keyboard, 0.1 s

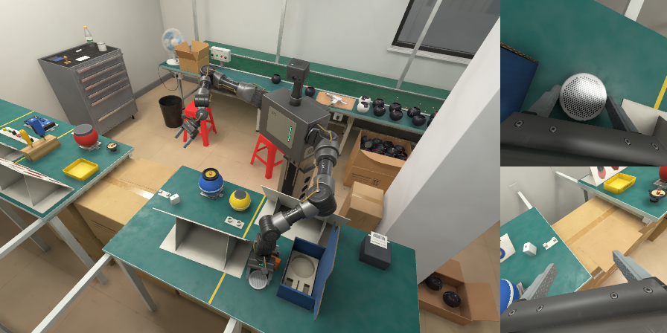R -370 950 1212, -61 64 -46, -60 0 80, 104. L 97 1121 468, -8 94 -33, -97 0 23, 83. Base. Camera 1140, 4 68 73, 100 -5 0

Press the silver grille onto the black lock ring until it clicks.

L> r2 x10
